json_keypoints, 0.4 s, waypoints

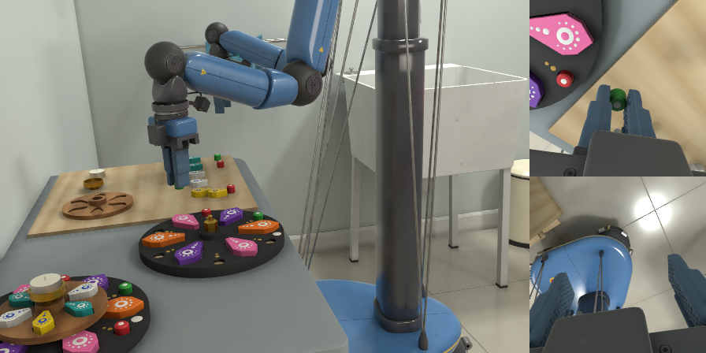R 362 -318 879, 0 0 -100, -17 -99 0, 94. L 421 445 880, 0 -1 -100, 67 -75 1, 16. Base. Camera 267 1516 1207, -1 -95 -30, -100 3 -6
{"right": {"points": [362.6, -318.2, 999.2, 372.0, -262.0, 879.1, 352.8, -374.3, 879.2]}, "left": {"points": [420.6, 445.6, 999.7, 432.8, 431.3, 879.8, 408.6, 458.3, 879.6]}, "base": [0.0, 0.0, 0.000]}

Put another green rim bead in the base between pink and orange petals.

{"right": {"points": [362.8, -318.0, 999.1, 372.2, -262.0, 879.0, 352.9, -374.3, 879.2]}, "left": {"points": [447.0, 531.3, 1000.1, 457.1, 521.0, 880.0, 436.6, 542.3, 880.1]}, "base": [-0.1, 0.1, 0.000]}
